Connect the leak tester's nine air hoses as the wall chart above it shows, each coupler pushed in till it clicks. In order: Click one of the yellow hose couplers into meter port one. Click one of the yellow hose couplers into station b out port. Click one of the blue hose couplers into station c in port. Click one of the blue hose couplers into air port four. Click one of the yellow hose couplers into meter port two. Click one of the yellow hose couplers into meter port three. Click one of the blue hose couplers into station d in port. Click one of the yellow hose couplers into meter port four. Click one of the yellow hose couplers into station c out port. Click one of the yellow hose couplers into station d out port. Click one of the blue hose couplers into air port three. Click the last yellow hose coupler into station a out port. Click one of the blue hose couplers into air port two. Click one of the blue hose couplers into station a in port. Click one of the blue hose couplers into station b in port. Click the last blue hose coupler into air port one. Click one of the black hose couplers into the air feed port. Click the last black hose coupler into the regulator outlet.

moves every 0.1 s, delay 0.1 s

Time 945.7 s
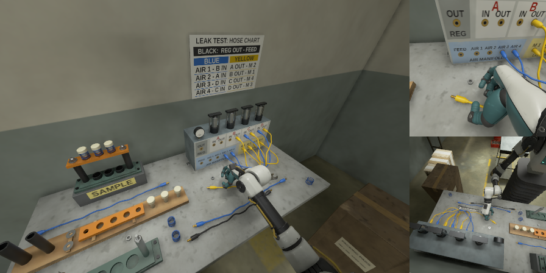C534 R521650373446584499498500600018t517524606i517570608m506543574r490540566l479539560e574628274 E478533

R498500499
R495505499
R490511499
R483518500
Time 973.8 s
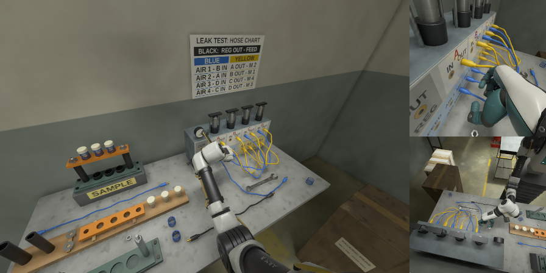C534 R519632400479587544586495552018t517524606i517570608m506543574r490540566l479539560e523624293 E478533

R499463499
R499475499
R499487498
hold
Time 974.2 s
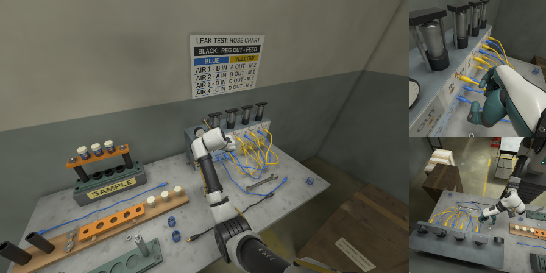C534 R520617399479587544586495552018t517524606i517570608m506543574r490540566l479539560e521620298 E478533

hold
hold
B501496496
B505484484
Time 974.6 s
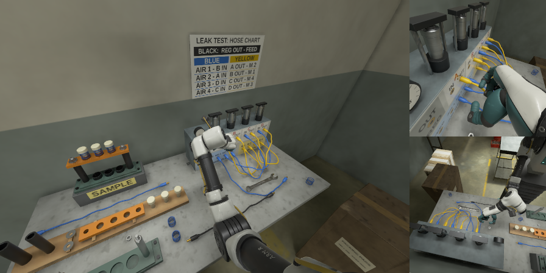C534 R520616399479587544586495552018t517524606i517570608m506543574r490540566l479539560e521620299 E478533

B509471470
B510465464
B509469469
B505483483
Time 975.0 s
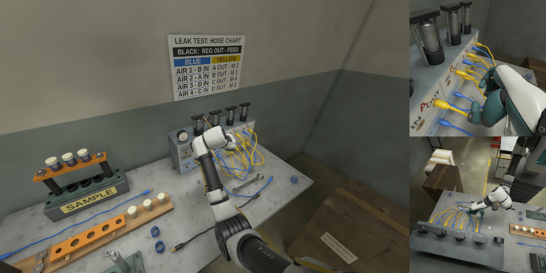C534 R520617399479588543586495551018t517524606i517570608m506543574r490540566l479539560e519620298 E478533

hold
hold
hold
hold
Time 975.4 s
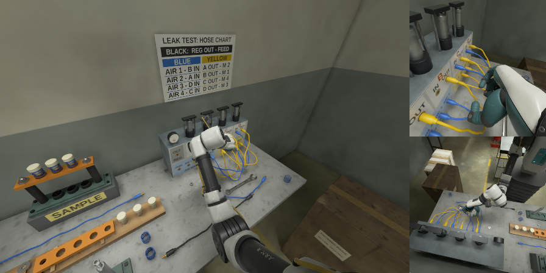C534 R518615398479587544585494552018t517524606i517570608m506543574r490540566l479539560e520620299 E478533

hold
hold
hold
hold
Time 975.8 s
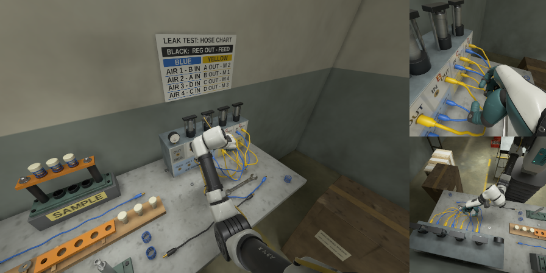C534 R520617399479588543586495552018t517524606i517570608m506543574r490540566l479539560e521620298 E478533

R497497497
hold
hold
R504498498499497499500
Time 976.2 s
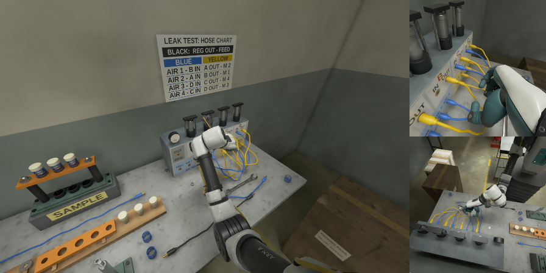C534 R520616399479587544586495552018t517524606i517570608m506543574r490540566l479539560e521620299 E478533

R508498496497493498500
R515498493494487495500
R521500490491481493500
R526501489490477491500
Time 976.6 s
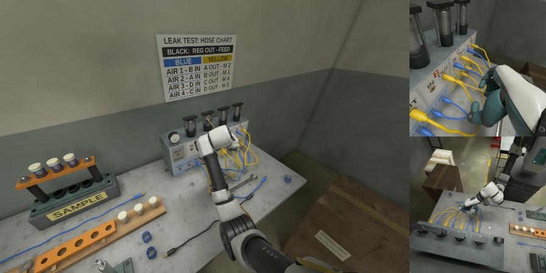C534 R524617397478591536578494562018t517524606i517570608m506543574r490540566l479539560e525620299 E478533

R528503488489475490500
R529505488490474488500
R528506489491474488500
R526509489492474487500
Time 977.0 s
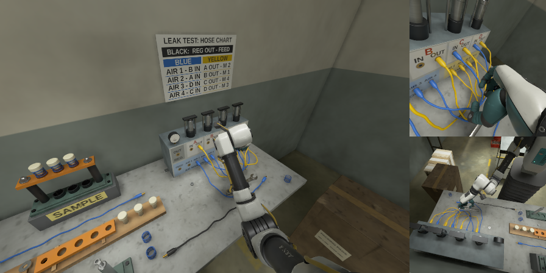C534 R536619392483597515551495586018t517524606i517570608m506543574r490540566l479539560e542621300 E478533

R525510489494475486500
R524513490496475486500
R524514490497475486500
R523515490498474485500
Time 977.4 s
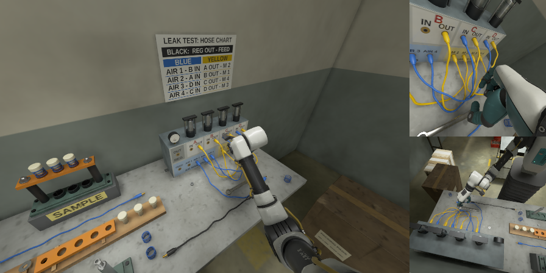C534 R547625388499600504517496599018t517524606i517570608m506543574r490540566l479539560e558621298 E478533

R523515489499475485500
R523516489500475485500
R522515490502475486500
R523516490503474486500
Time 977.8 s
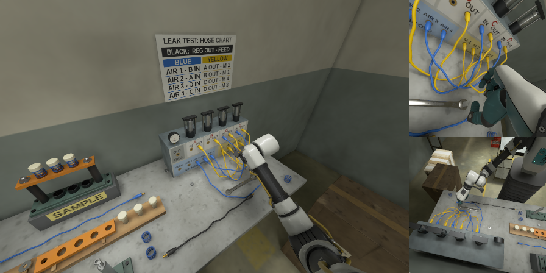C534 R557631385519598506480498598018t517524606i517570608m506543574r490540566l479539560e574619291 E478533

R523516490504474486500
R522517489506474486500
R520518490507475487500
R517521491508476489500
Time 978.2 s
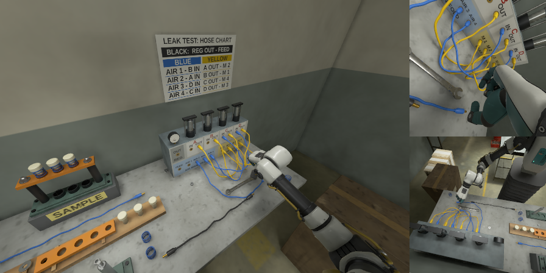C534 R567639382533592522446499584018t517524606i517570608m506543574r490540566l479539560e593611281 E478533

R516523492508478490500
R513521493506484493500
R510515495503491496500
R505508498501496499500
